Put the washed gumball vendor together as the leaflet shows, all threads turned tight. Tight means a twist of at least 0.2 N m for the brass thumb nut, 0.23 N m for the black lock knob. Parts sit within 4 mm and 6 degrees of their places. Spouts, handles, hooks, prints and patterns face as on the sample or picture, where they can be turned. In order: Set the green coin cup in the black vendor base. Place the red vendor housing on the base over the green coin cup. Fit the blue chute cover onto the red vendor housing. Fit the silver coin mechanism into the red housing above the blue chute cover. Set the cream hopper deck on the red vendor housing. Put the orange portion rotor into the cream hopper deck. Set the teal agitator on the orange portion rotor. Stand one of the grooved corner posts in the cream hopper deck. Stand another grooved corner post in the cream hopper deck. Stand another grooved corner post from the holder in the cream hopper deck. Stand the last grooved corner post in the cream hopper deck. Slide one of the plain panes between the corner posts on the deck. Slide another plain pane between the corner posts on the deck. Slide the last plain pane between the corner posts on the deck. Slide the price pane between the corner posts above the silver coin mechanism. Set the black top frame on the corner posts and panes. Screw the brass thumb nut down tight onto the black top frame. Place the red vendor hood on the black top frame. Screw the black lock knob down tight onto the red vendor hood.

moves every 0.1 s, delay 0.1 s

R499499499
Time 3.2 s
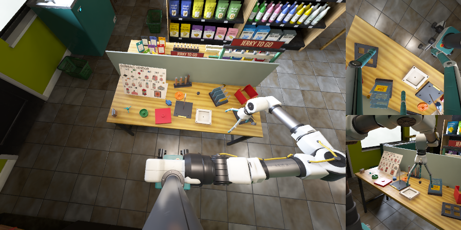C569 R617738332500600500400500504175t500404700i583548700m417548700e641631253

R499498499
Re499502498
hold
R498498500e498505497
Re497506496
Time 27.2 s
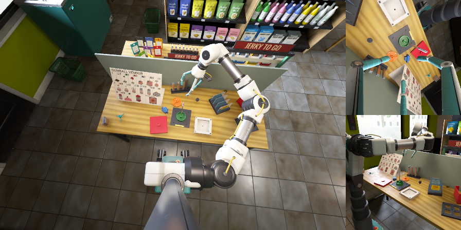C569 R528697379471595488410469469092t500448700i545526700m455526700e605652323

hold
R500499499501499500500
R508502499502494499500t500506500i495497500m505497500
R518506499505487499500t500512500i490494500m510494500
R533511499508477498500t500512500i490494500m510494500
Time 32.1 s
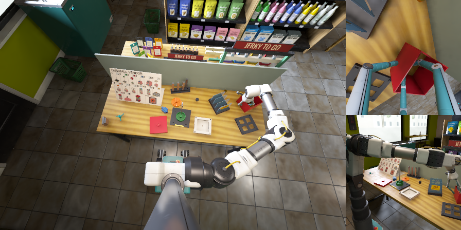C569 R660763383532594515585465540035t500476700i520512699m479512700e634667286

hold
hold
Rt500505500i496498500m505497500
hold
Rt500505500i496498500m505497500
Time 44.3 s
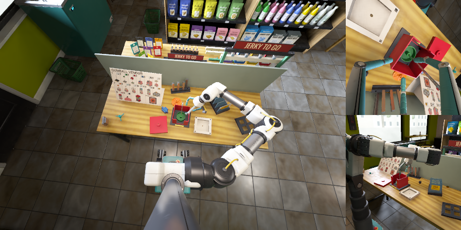C569 R532742362467594506406466508072t500458699i537521699m463521699e624668302

R474500551503480494500
R470502542503480494500
R467503534503480494500
R463503524503479494500
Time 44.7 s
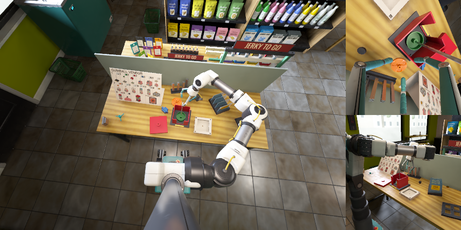C569 R526741379472596501405472487072t500458699i537521699m463521699e608667319

R459503516502479494500
R455504506502479494500
R452506497501480495500
R450515488501481495500
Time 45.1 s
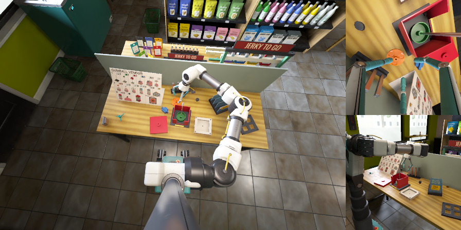C569 R511743387480598496411480458072t500458699i537521699m463521699e591667330

R451524482500481496500
R454531478500483496500
R458533477500486497500
R466530478500489498500
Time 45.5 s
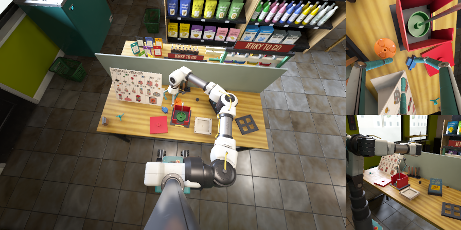C569 R495751382487599492423485438072t500458699i537521699m463521699e575670336

R473526481500491499500
R482520486500494499500
R488516490
R493510494500498500500
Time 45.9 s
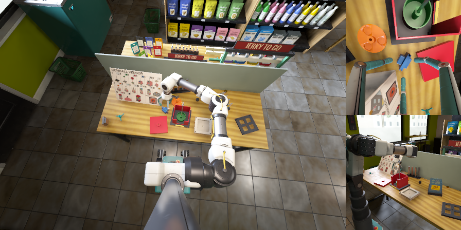C569 R485760376490599490430486430072t500458699i537521699m463521699e567675337

R496505497
hold
hold
hold
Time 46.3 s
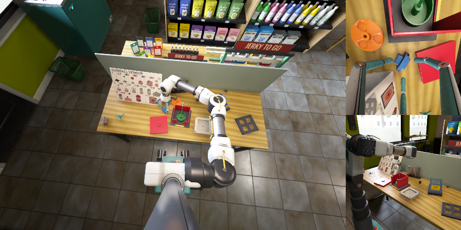C569 R483764374491599490432486428072t500458699i537521699m463521699e565676337

R500505500
R500513500
R500519500
R499521499
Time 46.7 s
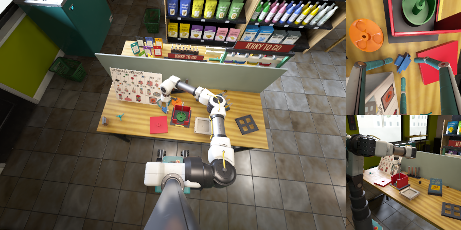C569 R483766375491599490432486428072t500458699i537521699m463521699e565677337

R499519499
R499516499
R499510499
hold
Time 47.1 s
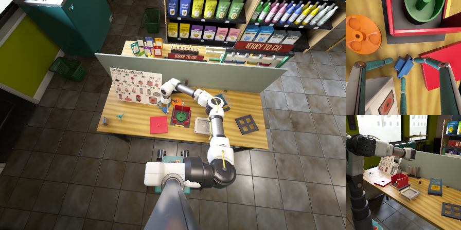C569 R483774374491599490432486428072t500458699i537521699m463521699e564681336

R499500499
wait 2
Rt500505500i496498500m504498500
hold
Rt500505500i496498500m504498500
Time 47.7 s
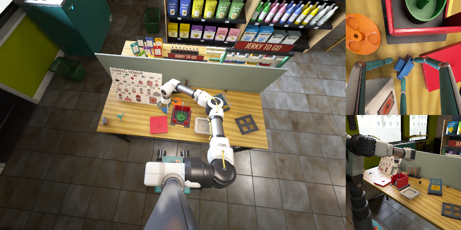C569 R483775374491599490432486428072t500458699i536521699m463521699e563682336

Rt500505500i496498500m504498500
Rt500505500i496498500m504498500
Rt500505500i496498500m504498500
Rt500505500i496498500m504498500
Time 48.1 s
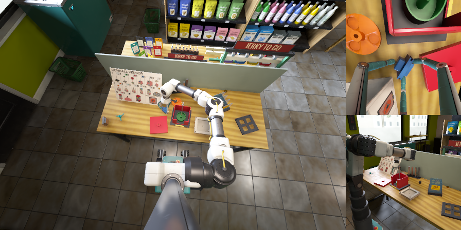C569 R483775374491599490432486428059t500465699i531518699m468518699e563682336

Rt500505500i496498500m504498500
Rt500505500i501500500m500500501
Rt500501500i499499500m502499500
Rt500510497i485491496m515491496
